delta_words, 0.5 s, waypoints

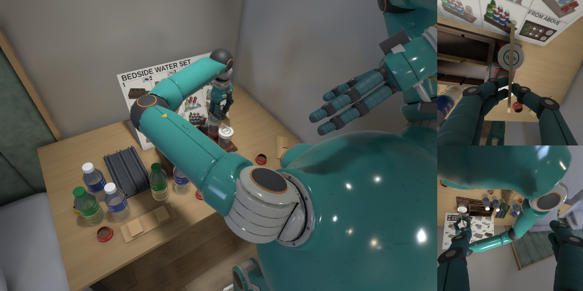R 208 250 325, -62 78 9, -46 -28 -84, 126, tips 0 -75 146, 12 74 147, -12 74 147. L 66 613 707, 11 99 10, 72 -15 68, 0, tips 0 9 145, 12 -9 147, -12 -8 147. Base. Camera 775, 6 75 66, 100 -9 0

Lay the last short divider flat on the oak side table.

R right 0t500500500i500500500m500500500 L right 119 down 26 away 114 tipaway 10 ccw 15 tipright 8 open 1t500490496i500509497m500509496 B500500500
